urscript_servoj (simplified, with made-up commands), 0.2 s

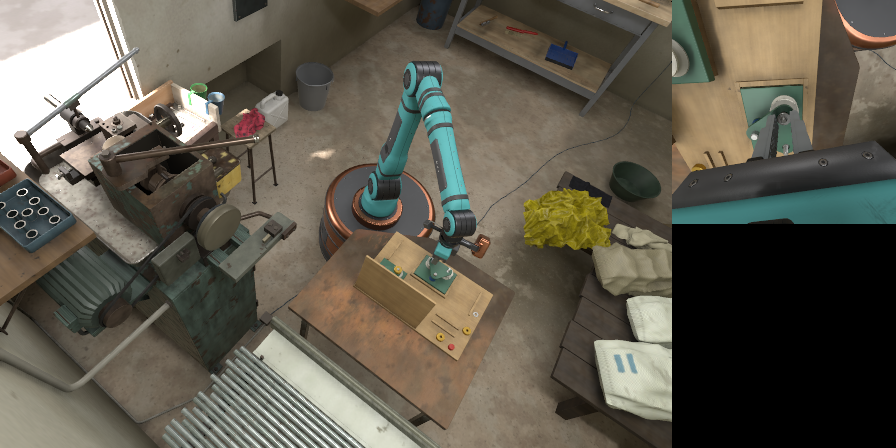R joints -46 -4 113 0 72 -54, 433 385 881, 0 0 -100, -99 -17 0, 18. Base. Camera 1303 383 2077, -52 -25 -82, -58 80 13
servoj([-0.8028, -0.0770, 1.9695, -0.0008, 1.2483, -0.9373])
rq_move(213)
set_base([0.000, 0.000, 0.0000])

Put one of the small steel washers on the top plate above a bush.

servoj([-0.8035, -0.0727, 1.9828, -0.0008, 1.2307, -0.9366])
rq_move(222)
